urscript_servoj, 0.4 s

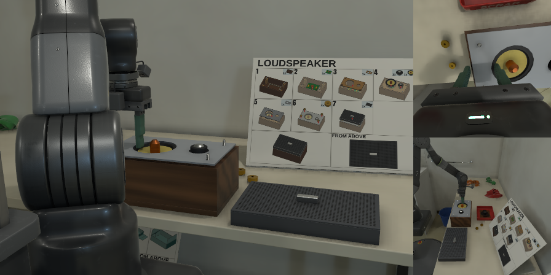R joints -30 32 97 0 51 30, 467 158 115, 0 0 -100, -1 -100 0, 55. Torso joints 411. Base. Camera -392 -328 381, 91 32 -26, 32 -95 -1
servoj([-0.5191, 0.5519, 1.6989, -0.0004, 0.8915, 0.5257])
rq_move(127)
set_torso([0.411])
set_base([0.000, 0.000, 0.0000])

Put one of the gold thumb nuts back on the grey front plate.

servoj([-0.4550, 0.4938, 1.6330, 0.0016, 1.0080, 0.4605])
rq_move(166)
set_base([0.000, 0.000, 0.0003])
